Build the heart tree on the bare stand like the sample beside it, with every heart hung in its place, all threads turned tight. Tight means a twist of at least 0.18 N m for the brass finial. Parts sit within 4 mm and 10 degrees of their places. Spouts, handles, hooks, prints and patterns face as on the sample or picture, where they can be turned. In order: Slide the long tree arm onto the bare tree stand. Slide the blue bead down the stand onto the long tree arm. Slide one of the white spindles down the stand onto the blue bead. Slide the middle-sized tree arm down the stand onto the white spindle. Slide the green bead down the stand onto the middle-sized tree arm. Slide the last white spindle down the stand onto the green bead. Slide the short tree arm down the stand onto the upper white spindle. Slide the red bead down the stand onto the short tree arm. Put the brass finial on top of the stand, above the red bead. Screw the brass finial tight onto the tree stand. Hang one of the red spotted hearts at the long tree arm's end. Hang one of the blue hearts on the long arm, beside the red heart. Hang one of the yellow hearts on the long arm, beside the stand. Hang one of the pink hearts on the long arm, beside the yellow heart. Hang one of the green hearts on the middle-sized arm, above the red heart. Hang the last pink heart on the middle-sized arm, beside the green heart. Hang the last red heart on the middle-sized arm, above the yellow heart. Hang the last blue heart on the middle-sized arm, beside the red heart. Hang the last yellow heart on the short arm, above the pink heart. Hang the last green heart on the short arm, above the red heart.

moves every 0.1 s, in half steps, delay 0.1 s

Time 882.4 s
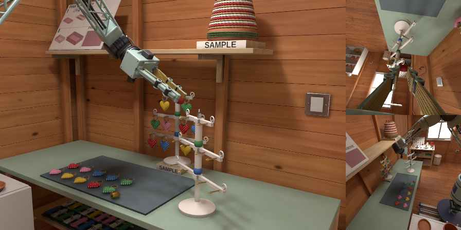C510 R508529526571550451557499582027e411419476

R553492424491500488500
R542494439
R530498453498500495500
R517498472498502499500
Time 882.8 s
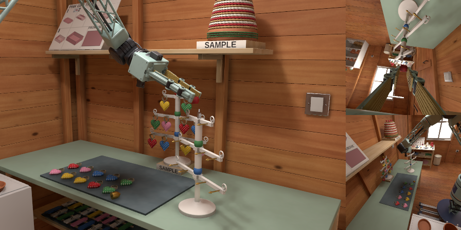C510 R518527511575543450556499583027e414417470

R509500486498502499500
hold
R501502496
hold
